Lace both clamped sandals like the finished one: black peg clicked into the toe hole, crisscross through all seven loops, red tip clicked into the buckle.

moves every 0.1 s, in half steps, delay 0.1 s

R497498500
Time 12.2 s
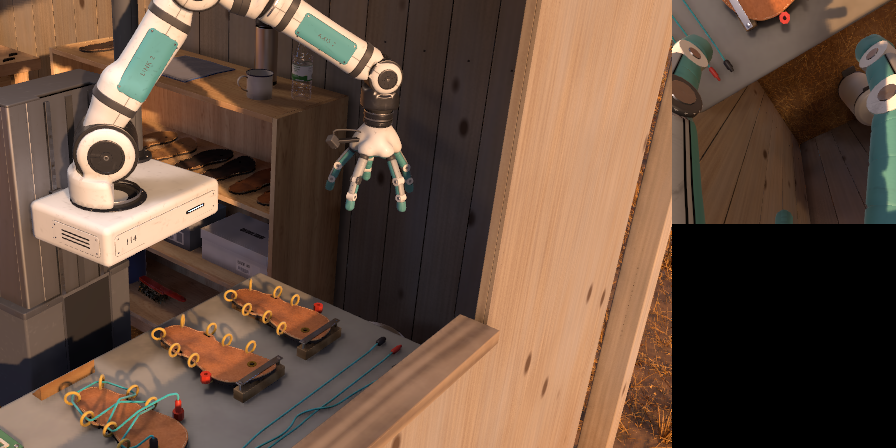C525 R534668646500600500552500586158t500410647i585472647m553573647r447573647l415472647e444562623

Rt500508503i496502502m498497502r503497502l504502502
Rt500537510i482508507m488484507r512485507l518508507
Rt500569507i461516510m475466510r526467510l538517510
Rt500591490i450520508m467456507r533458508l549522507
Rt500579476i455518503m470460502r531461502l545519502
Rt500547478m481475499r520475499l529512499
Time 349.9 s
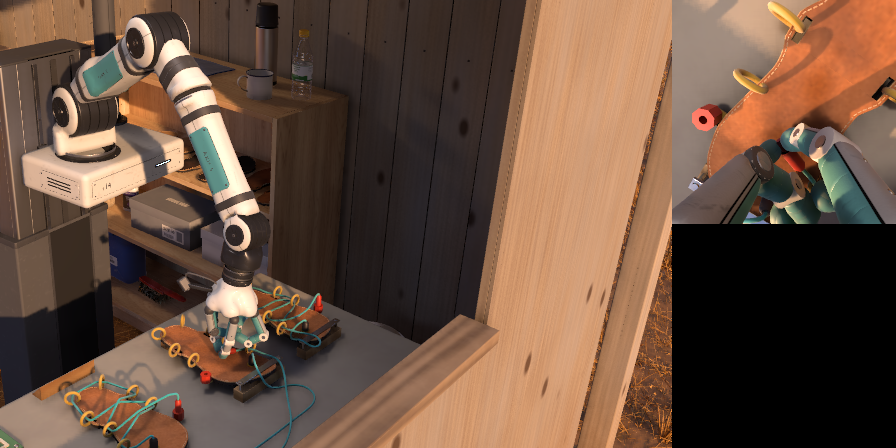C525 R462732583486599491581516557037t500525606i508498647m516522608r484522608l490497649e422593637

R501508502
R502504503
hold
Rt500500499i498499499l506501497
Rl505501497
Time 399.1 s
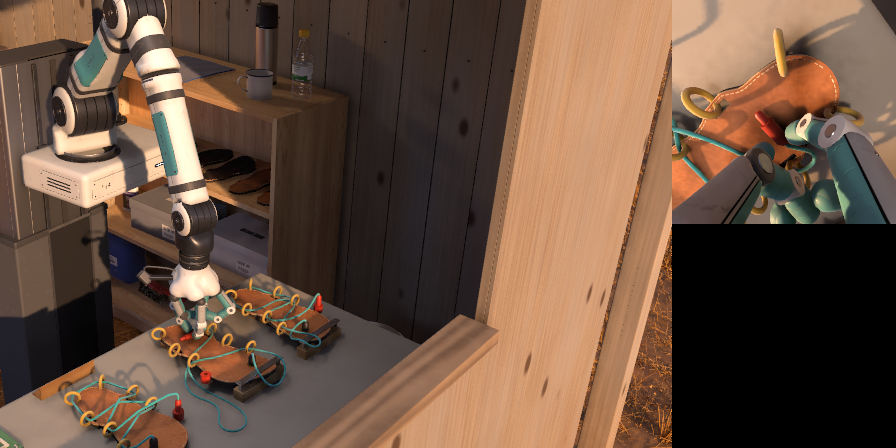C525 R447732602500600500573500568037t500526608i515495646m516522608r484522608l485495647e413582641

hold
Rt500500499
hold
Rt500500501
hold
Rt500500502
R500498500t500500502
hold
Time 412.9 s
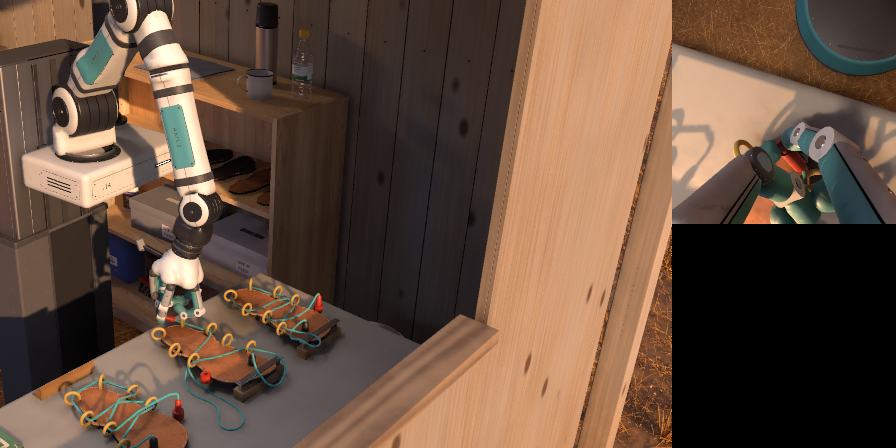C525 R429730610469595492592532524037t500525606i509498647m516522608r484522608l490498648e415579647

R469466483492486520500
R469466483494486519500
R469464483495488518500
R470462485494492516500
R470460485493494515500
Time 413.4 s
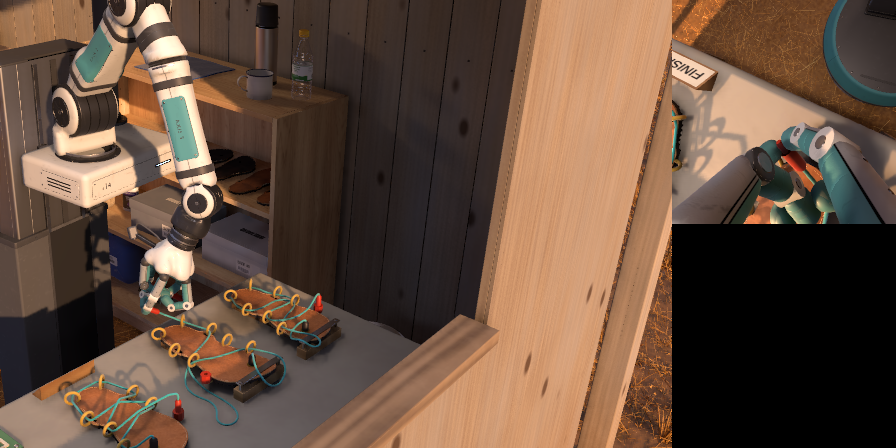C525 R420721605455588483582548532037t500526606i509498647m516522608r484522608l490498648e412576650

R470460485494494512500
R471458483495494511500
R470456485495496511500
R469454483495496511500
R469454483495496511500
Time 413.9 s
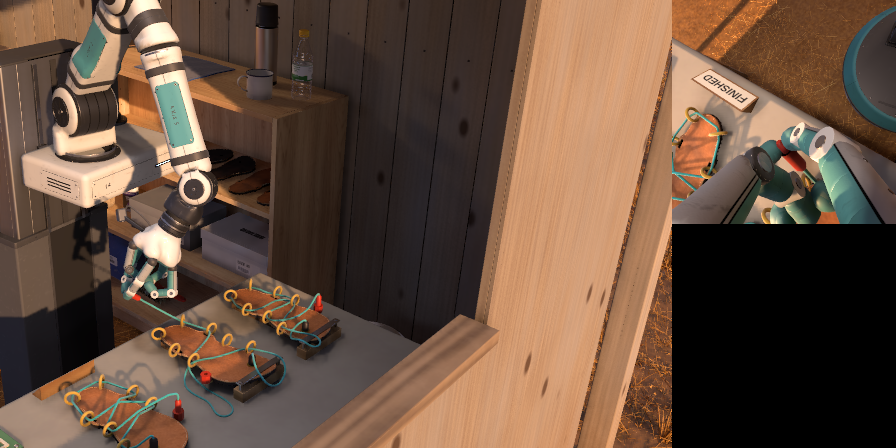C525 R413709601447582476574558533037t500525606i509498647m516522608r484522608l490498648e406571654

R467452481495496511500
R467450481497498510500
R467448481496498508500
R467446481496498508500
R466444483496496508500
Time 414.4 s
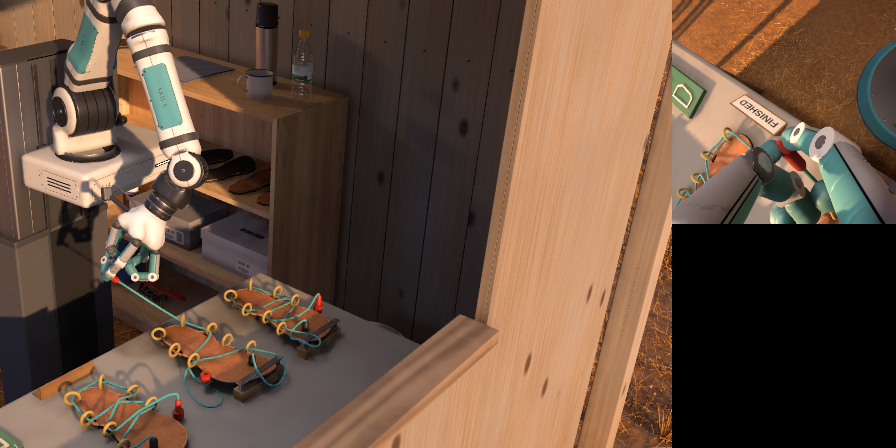C525 R404696596442576471568565533037t500526606i509498647m516522608r484522608l490498648e399566659

R467444481496496508500
R467444481496498508500
R469444480497498507500
R469442480496498505500
R469440480496498505500
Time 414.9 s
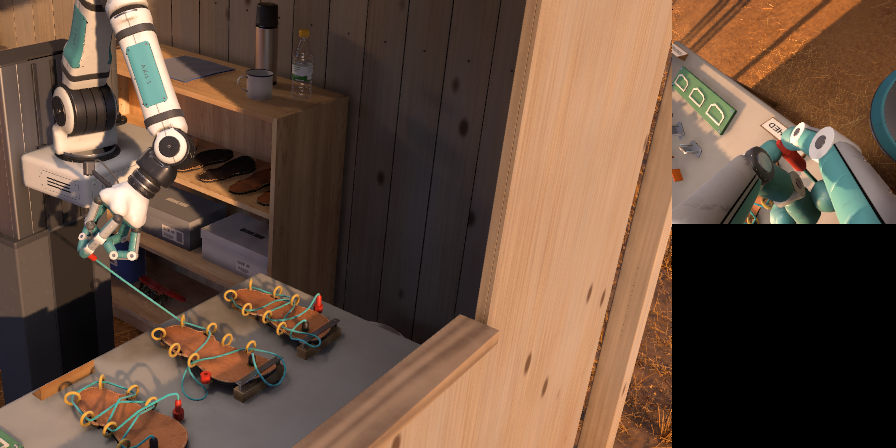C525 R397683591438572468564570533037t500525606i509498647m516522608r484522608l490498648e392563664

R469442480496498505500
R469442480498498504500
R469442480498498504500
R469440480498498504500
R469440480499498506500
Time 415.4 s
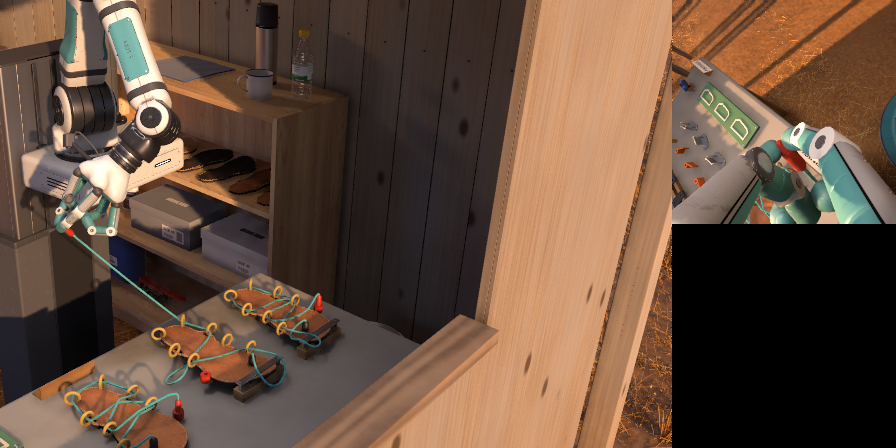C525 R389667585436569465561573533037t500526606i509498647m516522608r484522608l490498648e384559672

R469442480498498504500
R472444481496498505500
R472442481496498505500
R472442481498498504500
R471442479498498504500
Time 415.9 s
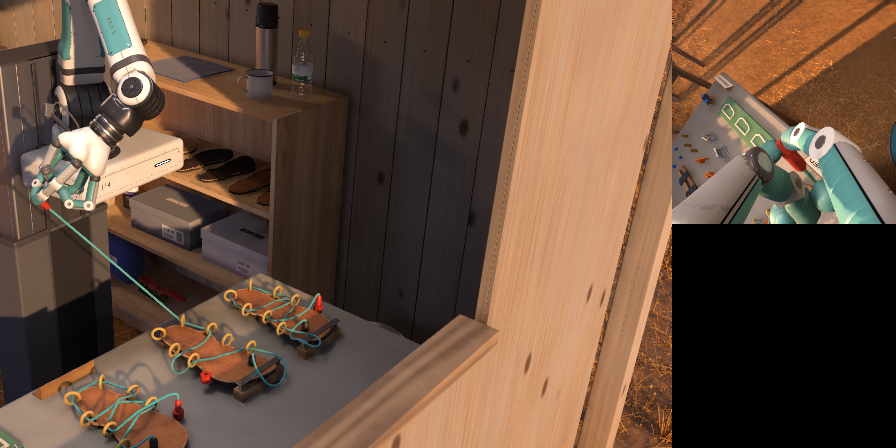C525 R381650579434565462557576532037t500525606i509498647m516522608r484522608l490498648e377558680

R471442479498498504500
R473448482498498504500
R483466490
hold
hold
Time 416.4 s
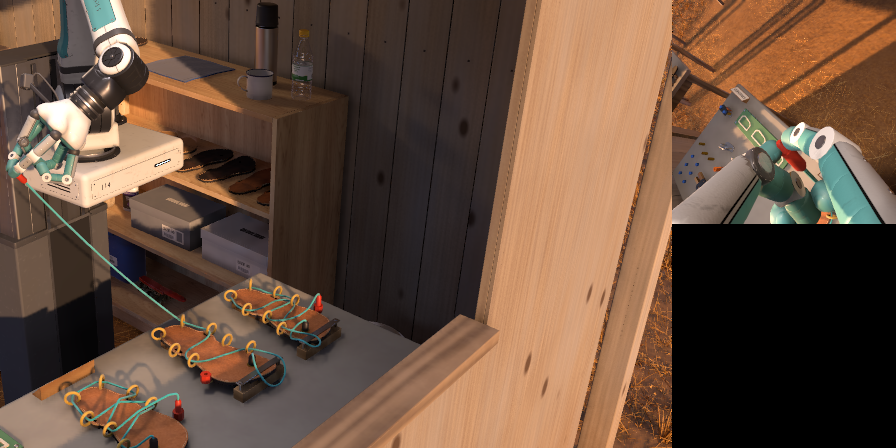C525 R375638575434563460554577532037t500526606i509498647m516522608r484522608l490498648e375557683

hold
hold
hold
R500502500
hold
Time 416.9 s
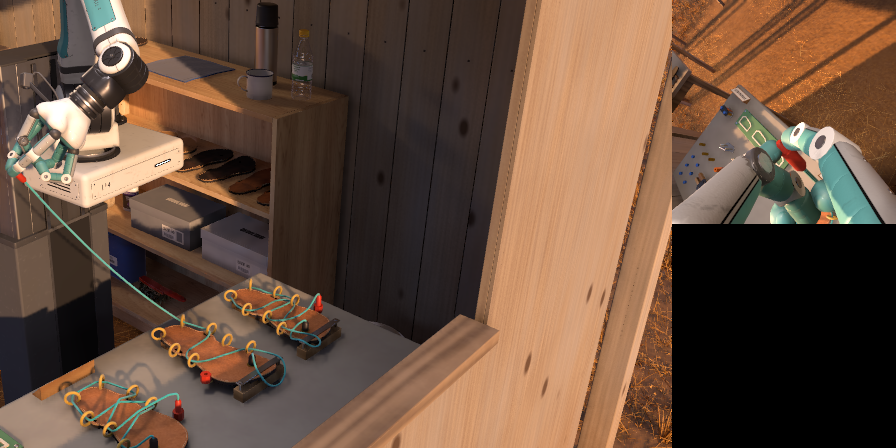C525 R375638575433563460554578532037t500525606i509498647m516522608r484522608l490498648e375557683

hold
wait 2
R513548508508494487500
R529596517516486474500
R537616521521484471500
R538616520521484471500
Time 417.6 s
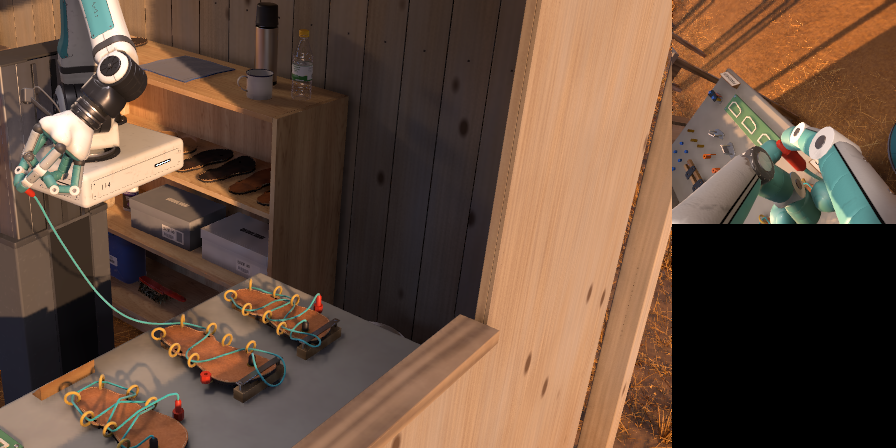C525 R379652578444573462560568541037t500526606i509498647m516522608r484522608l490498648e376558681

R538616520521484471500
R538616520523482469500
R540616518523480469500
R539614517524478471500
R542610515526472474500
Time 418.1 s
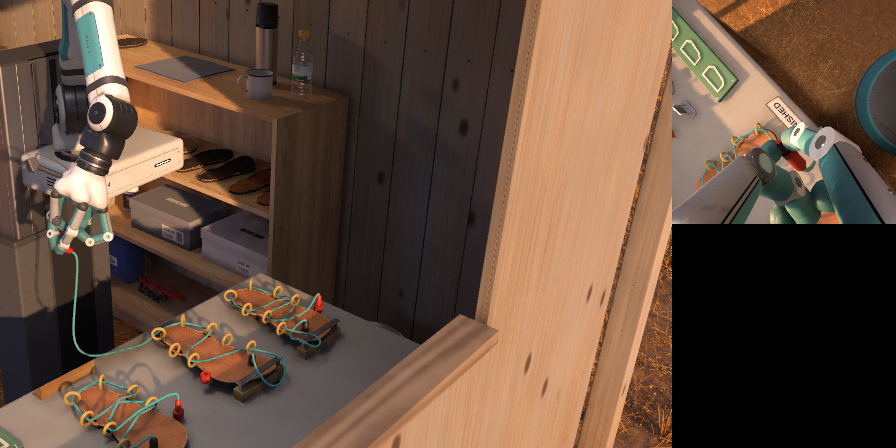C525 R391684583471591472566541563037t500526606i509498647m516522608r484522608l490498648e380560669

R544608513526466477500
R544598511525462480500
R543588506525458483500
R546576499521454485500
R548566496519452489500
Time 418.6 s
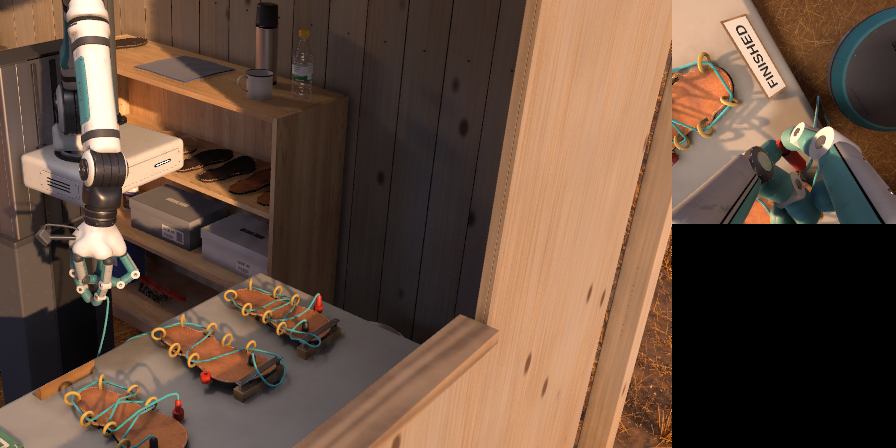C525 R402709586492599487549515586037t500526606i509498647m516522608r484522608l490498648e386566652

R554558489517452493500
R559552480517452496500
R567540467513452498500
R572530457509454499500
R572518449504460499500
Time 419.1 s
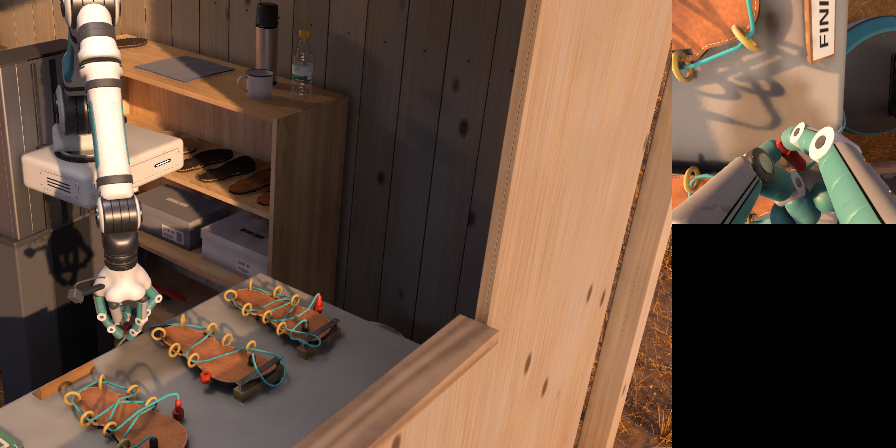C525 R420725580500600503504497600037t500526606i509498647m516522608r484522608l490498648e397581632

R571508445502466499500
R570500443499472498500
R570498443499478498500
R570498443499484498500
R570498443499488498500
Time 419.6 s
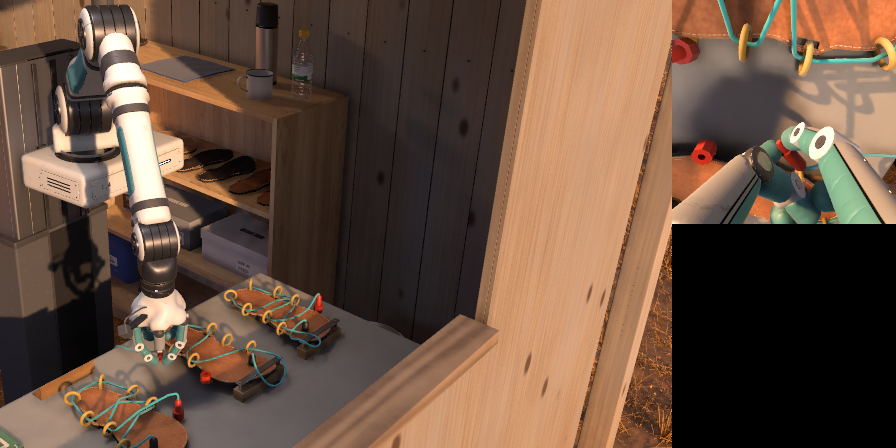C525 R437727567499600504478496597037t500526606i509498647m516522608r484522608l490498648e405591626

R569496445499492498500
R567494446500494500500
R566494448
R566494448
R564494448499500498500
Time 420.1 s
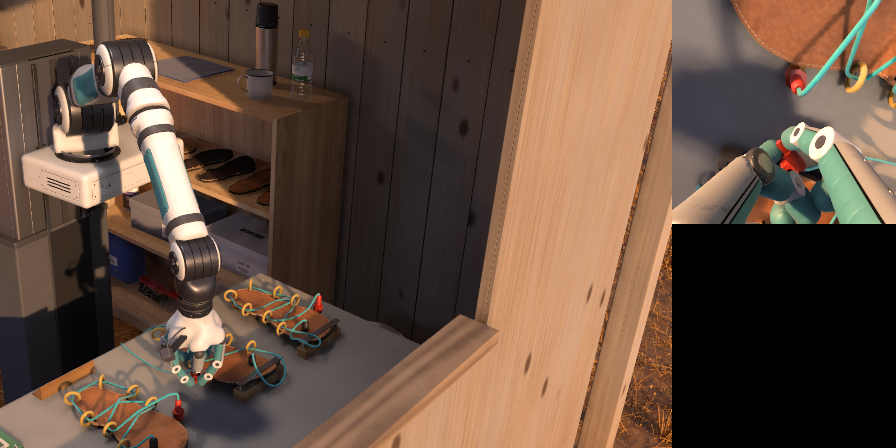C525 R456727552498600505471495596037t500525606i509498647m516522608r484522608l490498648e414605620

R559494451
R535496470
R513496491
hold
hold
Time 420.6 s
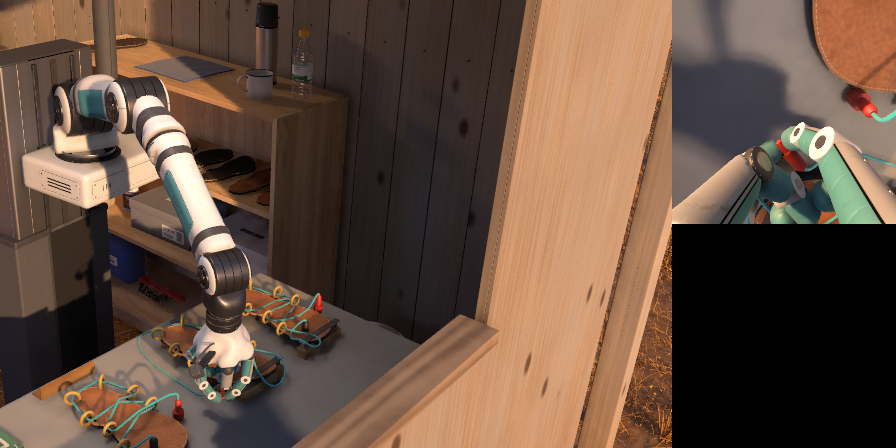C525 R468726542499600505471495596037t500526606i509498647m516522608r484522608l490498648e419619617

hold
hold
hold
R497496502
hold
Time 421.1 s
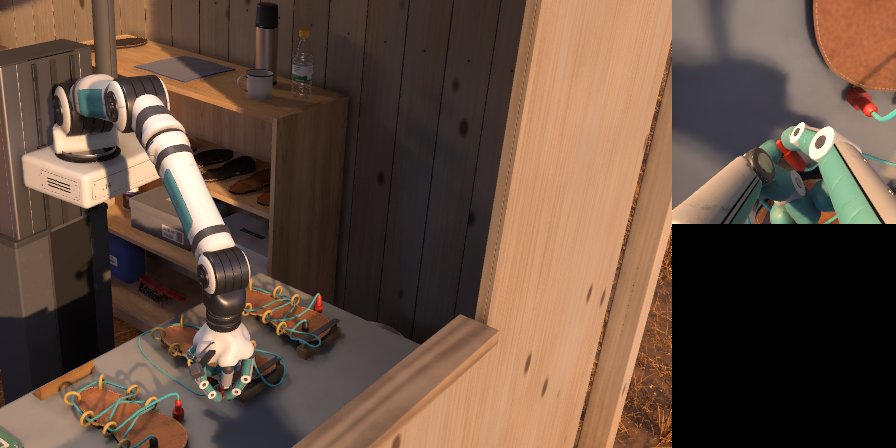C525 R468726542499600504471496596037t500526606i509498647m516522608r484522608l490498648e418619617

hold
hold
R478466503
R454436508
R437424515
R431438524
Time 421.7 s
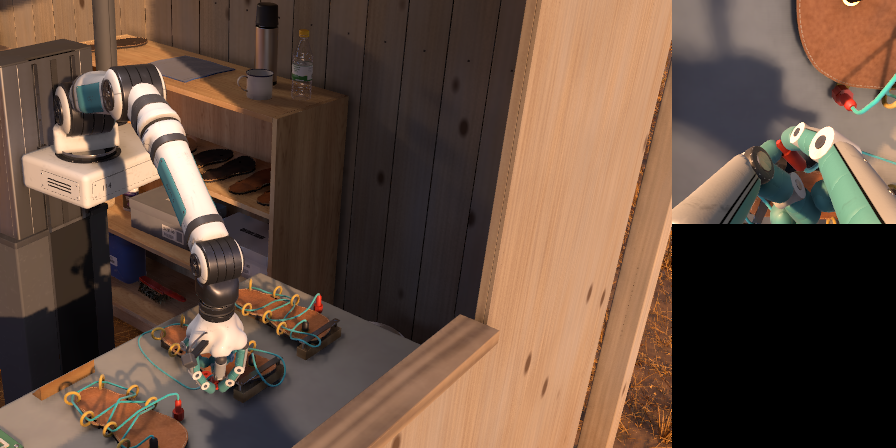C525 R462717543499600504471496596037t500526606i509498647m516522608r484522608l490498648e413607619

R428454533498502501500
R422470545
R421482555500504500500
R423490564501506502500
R430498571501506502500
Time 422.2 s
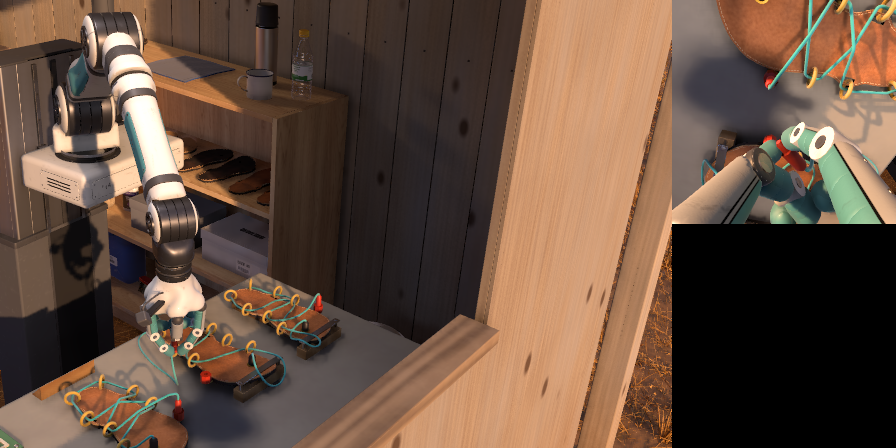C525 R442708554500600503473497596037t500526606i509498647m516522608r484522608l490498648e403587628

R438504578501508502500
R449510584500512500500
R459514588500512500500
R466516587501512502500
R473518587503512500500
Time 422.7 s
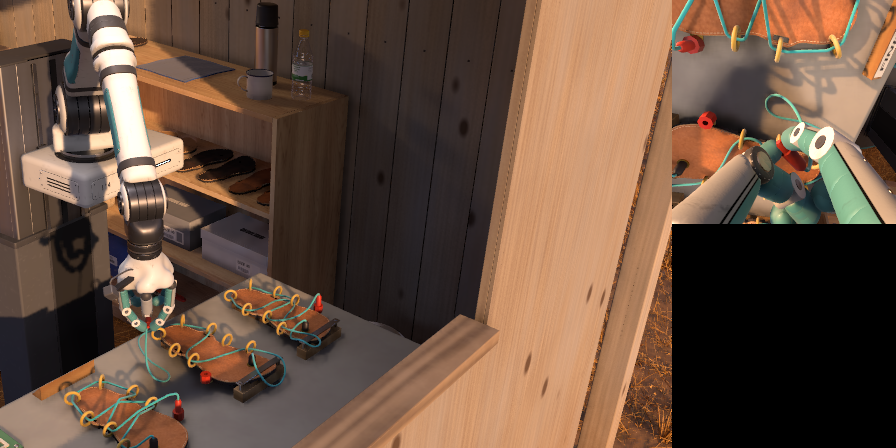C525 R429710573500600503481497598037t500526606i509498647m516522608r484522608l490498648e397577637

R480522587502512499500
R487522585500510500500
R496522581500508500500
R504524578500506500500
R512526572500504500500
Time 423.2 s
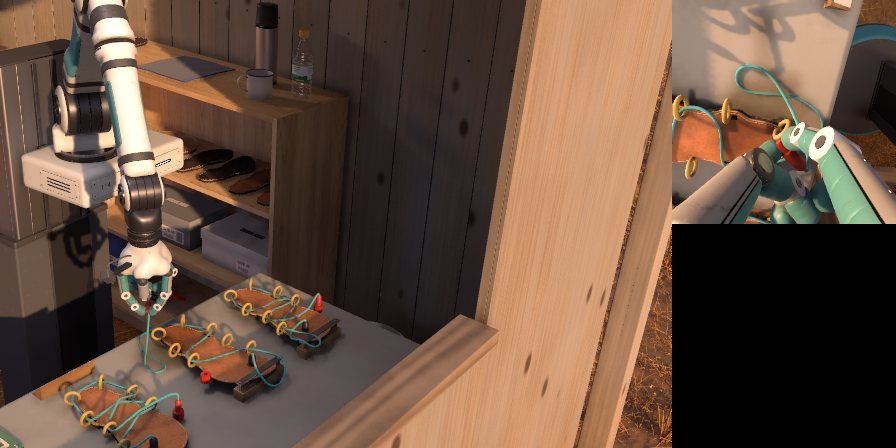C525 R425716595500600503491497600037t500526606i509498647m516522608r484522608l490498648e396571646

R519524565
R527524549500496500500
R536524534497490500500
R539522507494484499500
R537516484493480497500
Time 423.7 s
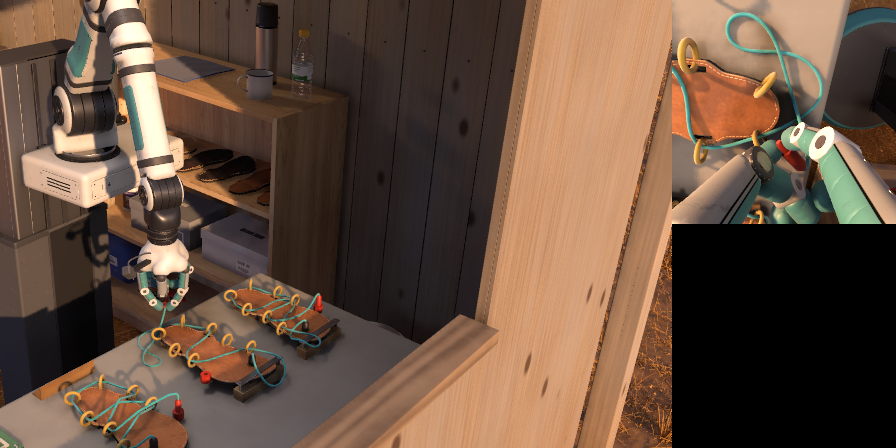C525 R432724611499600501488499599037t500526606i509498647m516522608r484522608l490498648e403573648

R534514471493482497500
R528514470493488497500
R522516472493492497500
R518514473492494496500
R513514476493496497500
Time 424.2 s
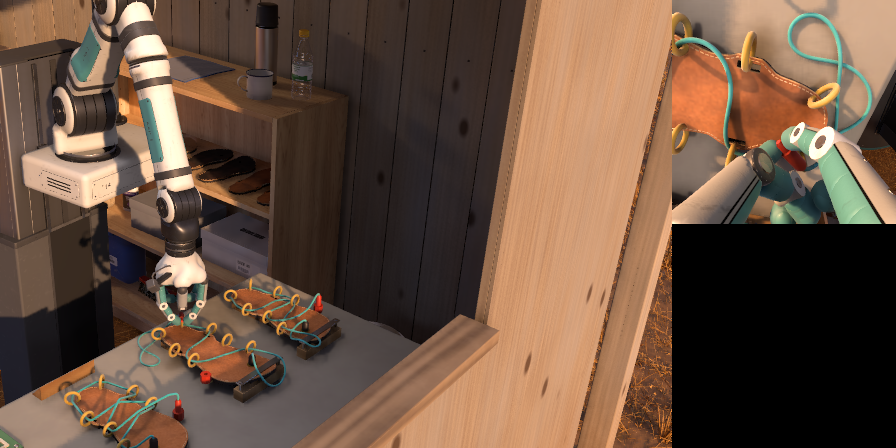C525 R441729603501600495475505597037t500526606i509498647m516522608r484522608l490498648e408577644

R512512479492498499500
R505516489486500498500
R499514498481500494500
R498508504
hold
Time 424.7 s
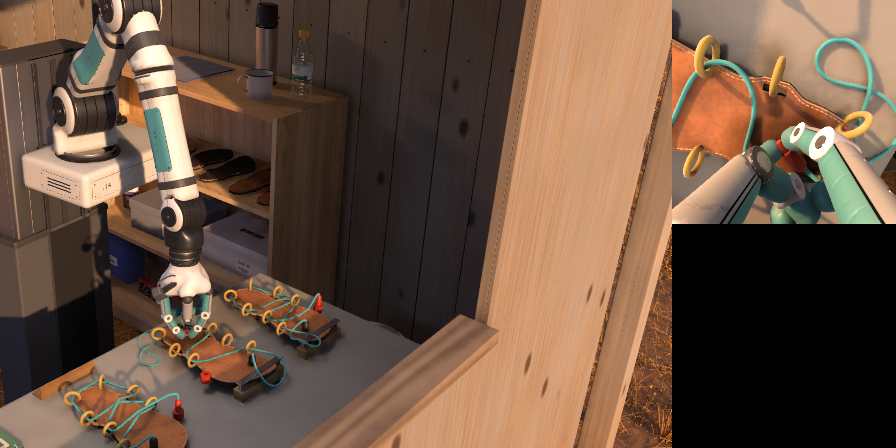C525 R443733600505599484474517595037t500526606i509498647m516522608r484522608l490498648e411579643

hold
hold
Rt500499499i503499500l497499500
hold
Ri504499500l496499500
Rt500500501i504499500l496499500
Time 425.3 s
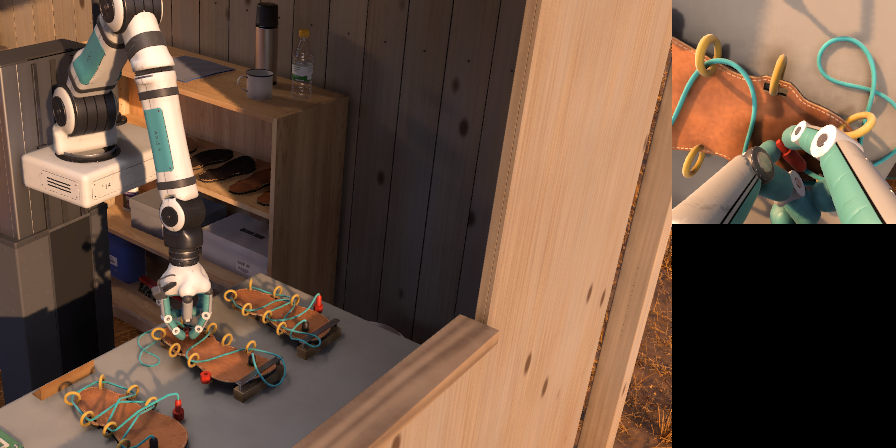C525 R443733600505599484474517595037t500525606i511497647m516522608r484522608l489497648e411579643

Ri503499500l497499500
Rt500500502i502498500l498498500
Rt500500502l499499499
Rt500500503i501499500
Rt500500502
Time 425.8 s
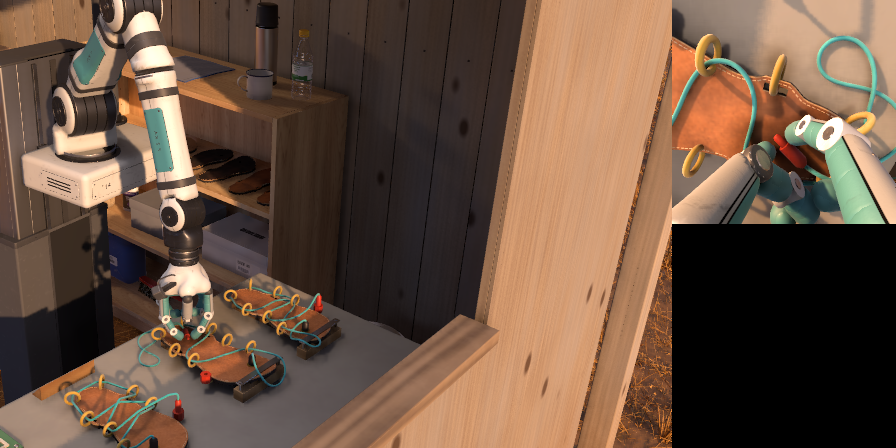C525 R443733600505599484474517595037t500525608i514495647m516522608r484522608l485496647e411579643

Rt500500499
hold
hold
Rt500500499
hold
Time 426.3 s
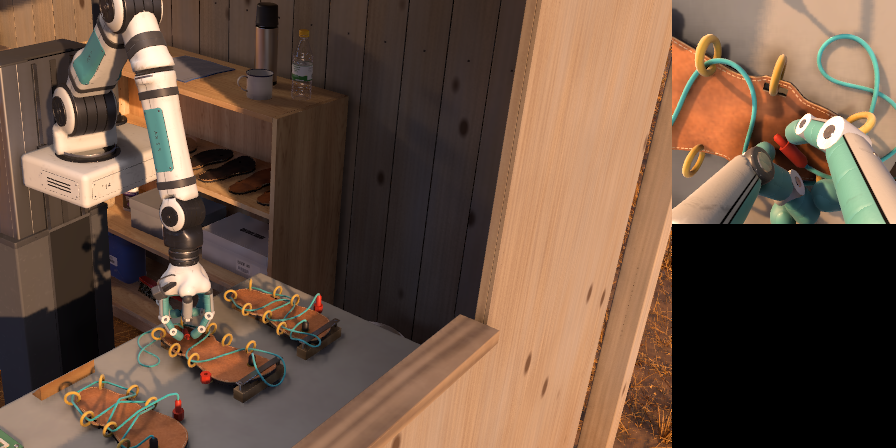C525 R443733600505599484474517595037t500525607i515495647m516522608r484522608l485496647e411579643

Rt500500501
hold
Rt500500502
R497482502500512500500t500500502
R498460504502528499500
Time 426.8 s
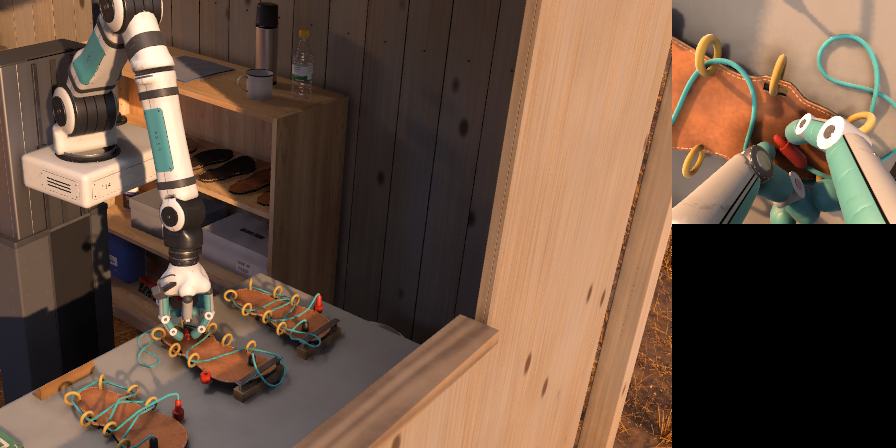C525 R443733600505599484475517595037t500525608i515495647m516522608r484522608l485496647e410578644

R499458506503552500500t500500499
R499474506506572501500
R501488504506582498500
R501496504506586498500t500500499
R500498503506586498500
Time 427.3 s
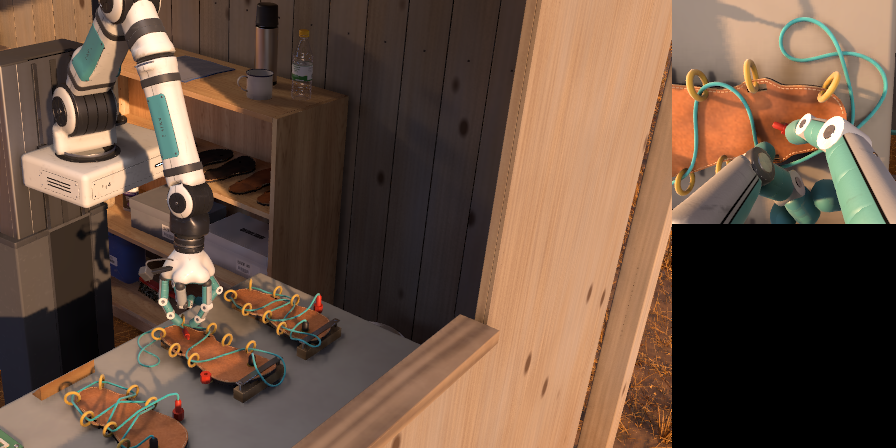C525 R443726601498599486524514596037t500525607i515495647m516522608r484522608l485496647e409576648

R500498503505586497500t500500501
R498498501505586497500
R497498502505586497500t500500502
R497500502504586495500t500500502
R497500502501586494500
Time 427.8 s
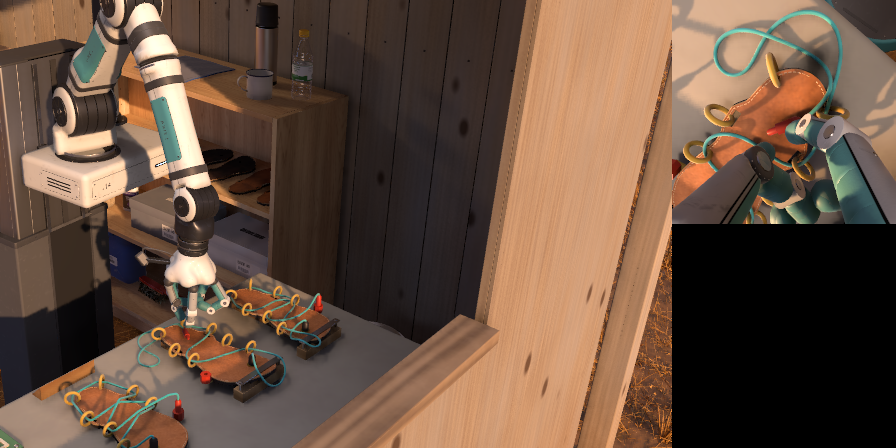C525 R443725602493600496586508550037t500526608i515495647m516522608r484522608l485496647e410577646

R495498503501586494500t500499499
R495498503501586494500t500499499
R493498505501586494500
R493500505498586494500t500500499
R493504505497584495500
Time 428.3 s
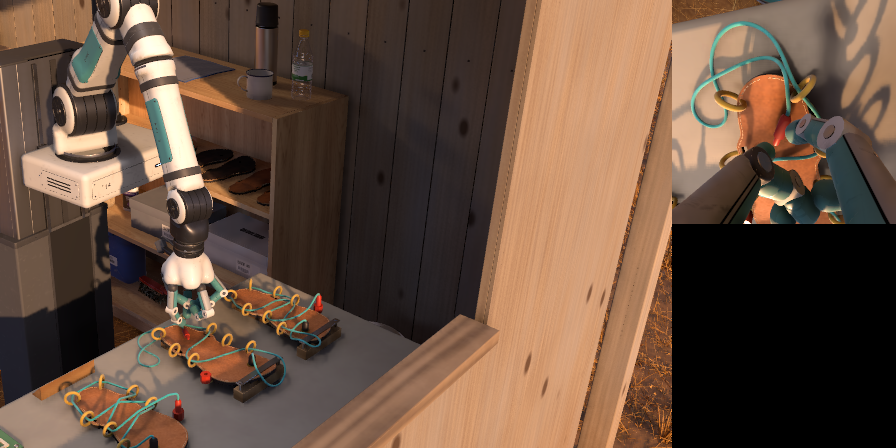C525 R442726603497600501594503465037t500525607i515495647m516522608r484521608l485496647e408577645

R493508505497582495500t500500501
R495508503499558496500
R497504502t500500502
R498500501500504500500t500500502
hold
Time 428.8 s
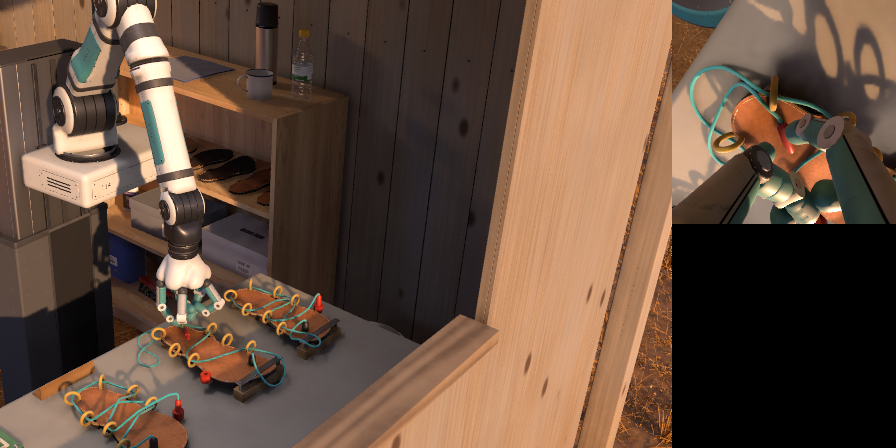C525 R441727603501600500566500425037t500525608i515495647m516522608r484522608l485496647e408577644

Rt500500498
R498498501500500500500t500499499
R498504501500508500500t500499499
R499514498500520500500t500500499
R499520498500528500500
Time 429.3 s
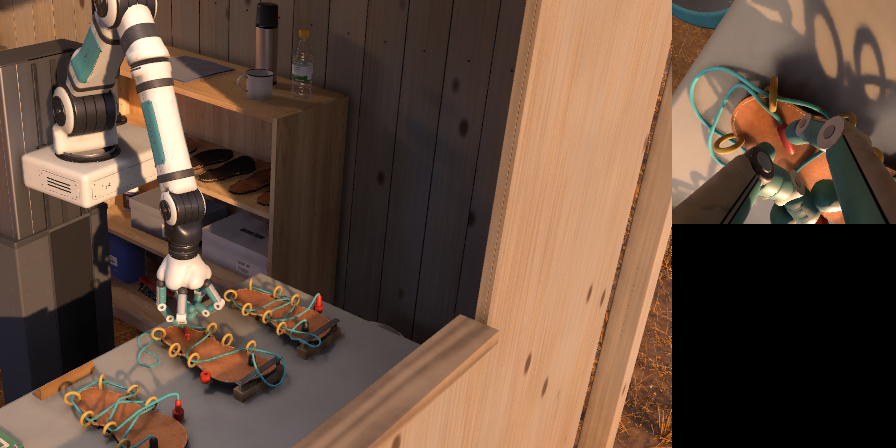C525 R441728604500600500563500422036t500525607i515495647m516522608r484522608l485496647e409578643

R500520500500530500500t500500501
R498516501500522500500
R498512501t500500502
R498506501t500500502
hold
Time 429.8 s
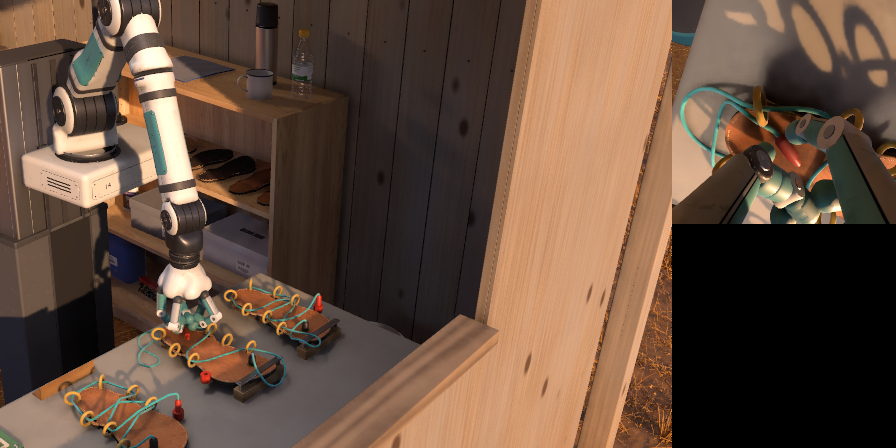C525 R442733603500600500548500412037t500525608i515495647m516522608r484522608l485496647e411581641

Rt500500499
hold
Ri497501499l504501500
Rt500500499i496501500
hold
Rt500500501i496501500l504501500
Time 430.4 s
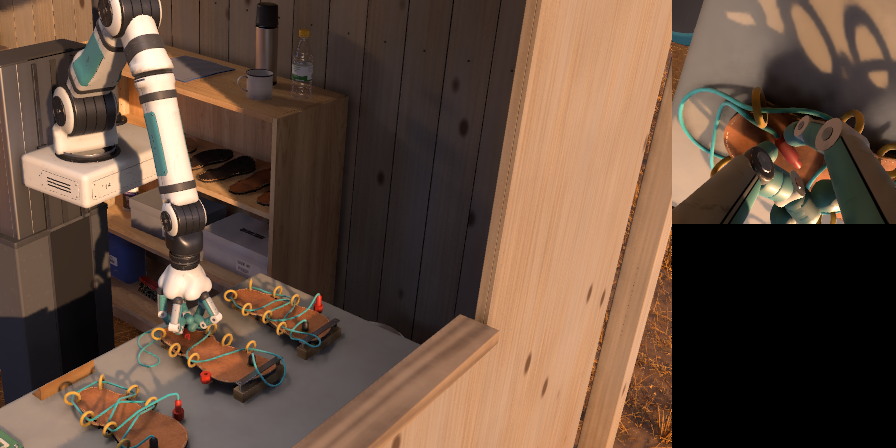C525 R442733603500600500548500412037t500525606i512496647m516522608r484522608l488496647e411581641

hold
Rt500500502i496501500l504501500
R497500500t500500502
Rl504500499
Rt500500499i494502498l505500498
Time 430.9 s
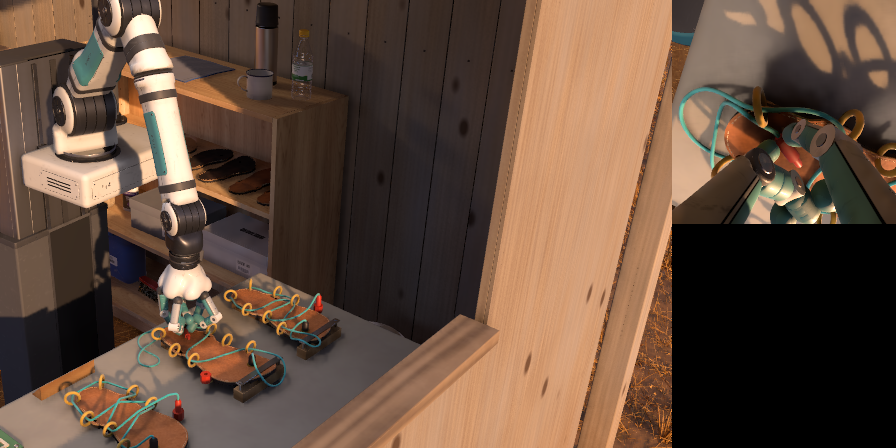C525 R442733603500600500548500412037t500526608i512496649m516522608r484522608l489497648e411581641

Rt500499499i492502496l506500497
Rl507501497
hold
hold
R498500501l503501498
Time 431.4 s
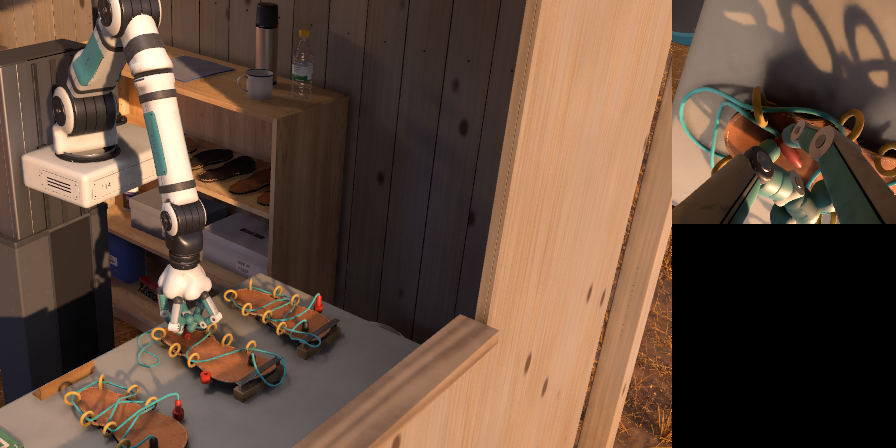C525 R442733603500600500548500412037t500525607i511497649m516522608r484522608l489497648e411581641

R498498501l505501497
R497494500t500500501l507502496
R497490500i494501497l508501496
Rt500500499i495501497l509500496
R498496501t500500498l509499496
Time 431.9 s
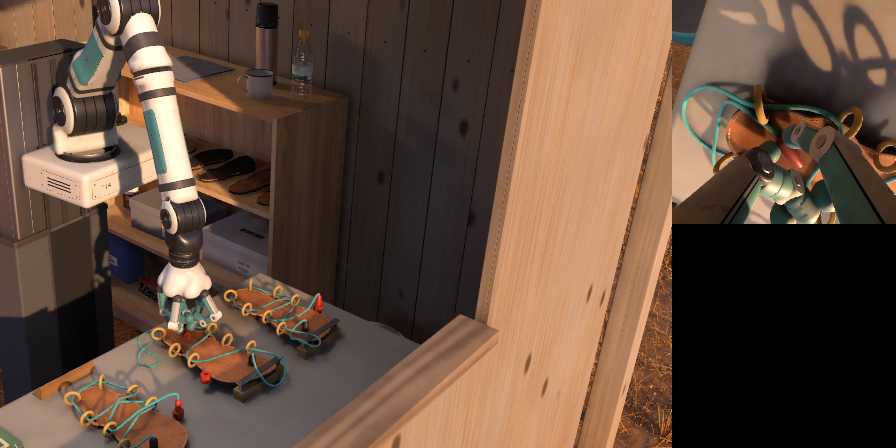C525 R441732603500600500548500412037t500525607i511497648m516522608r484522608l489498648e410580642

R498498501i495501497l509498496
hold
R497496502500502500500
R489482505499508498500
R482468510500516497500
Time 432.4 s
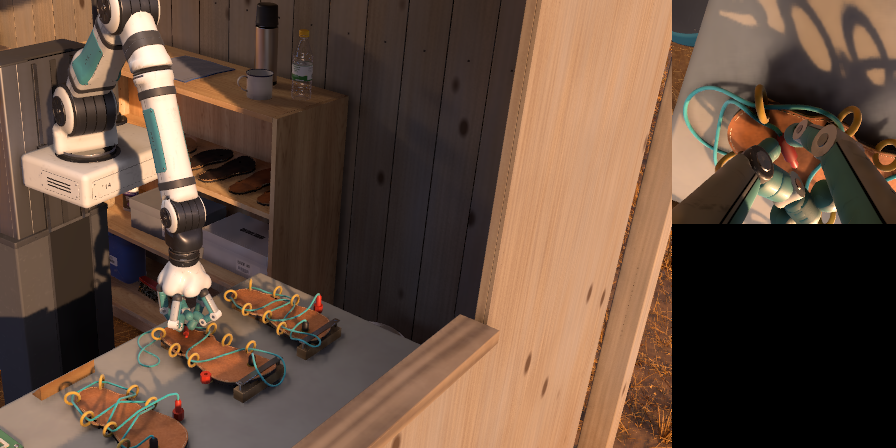C525 R441731604500600500547500412037t500525606i512497649m516522608r484522608l491495648e410580642

R475472517503530493500
R474486523503542490500
R474496523503548490500
R476500522501548492500
R473508517501546492500
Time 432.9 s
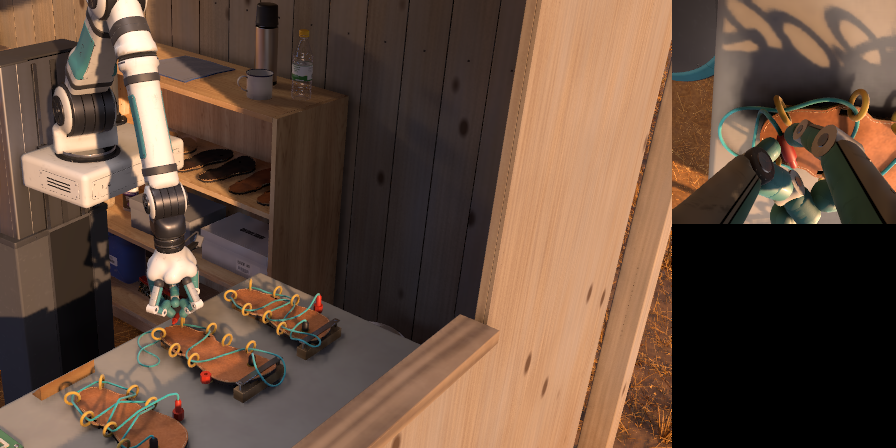C525 R435727609508600500511500401037t500525606i513498649m516522608r484522608l491495648e403573646

R471516511500540490500
R474522498500526493500
R480524489
R489516488500502500500
hold
